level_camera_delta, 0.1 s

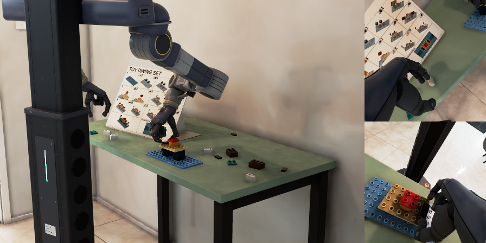R -62 595 2047, 16 98 -14, -78 4 -62, 26, tips 16 19 106, 16 77 107, 6 44 73, -10 41 63, -21 39 57. L -348 527 2239, 0 100 0, -93 0 -37, 41, tips 15 -18 124, 24 -75 126, 7 -75 126, -10 -40 66, -21 -39 60. Base. Camera 1413, 0 24 97, 100 1 0

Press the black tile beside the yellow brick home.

R508498511504501506499t500500500i500498500m500500501r500500501l501499502 L500500500500500500501t500500500i499500500m500500500r500500500l500500500 B500500500
